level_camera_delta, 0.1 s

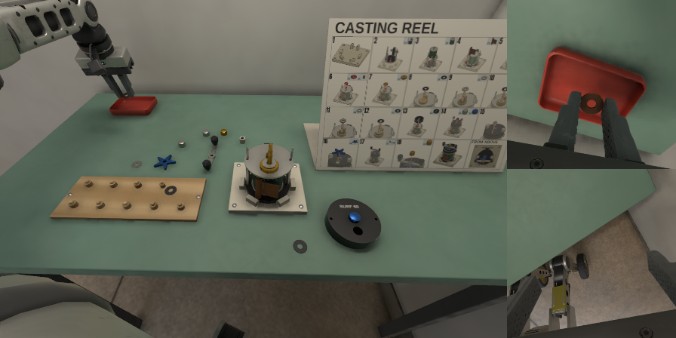R 465 128 121, 0 100 0, 93 0 -37, 110. L -376 287 599, -3 97 24, -99 0 -11, 23. Base. Head 22 45. Camera 1204, 0 71 70, 100 0 0

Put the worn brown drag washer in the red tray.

R500500500 L501504501501500500490 B500500500
